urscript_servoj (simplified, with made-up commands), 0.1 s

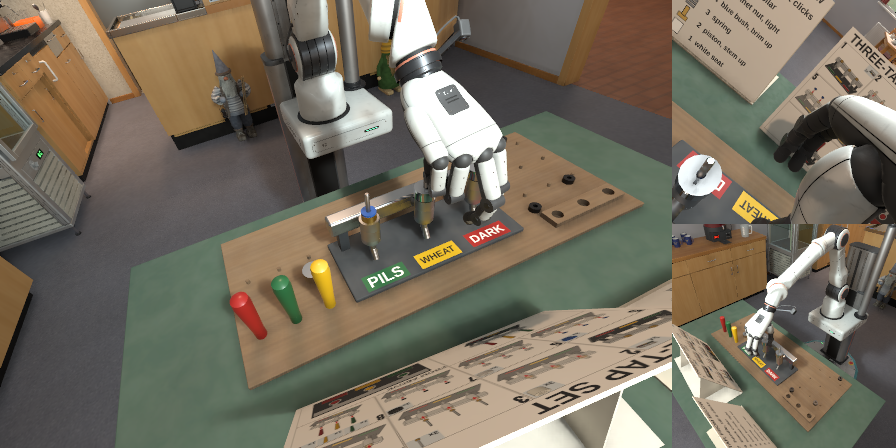R joints 1 13 104 3 31 -24, 691 25 150, -1 0 -100, 99 12 -1, 71, tips 27 20 177, 34 112 178, 9 112 178, -14 57 94, -30 56 84. Torso joints 462. Base. Camera 1019 -262 518, -69 16 -70, 36 92 -14
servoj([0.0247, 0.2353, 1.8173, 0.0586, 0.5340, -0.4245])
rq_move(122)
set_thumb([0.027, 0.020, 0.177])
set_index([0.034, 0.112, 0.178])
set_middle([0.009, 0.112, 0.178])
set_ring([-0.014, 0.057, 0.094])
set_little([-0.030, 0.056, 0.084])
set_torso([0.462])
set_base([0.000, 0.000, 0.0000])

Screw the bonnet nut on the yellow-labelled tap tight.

servoj([0.0431, 0.2941, 1.7392, 0.0750, 0.5567, -0.4636])
rq_move(132)
set_thumb([0.023, 0.026, 0.177])
set_index([0.034, 0.112, 0.177])
set_base([0.000, 0.000, -0.0003])
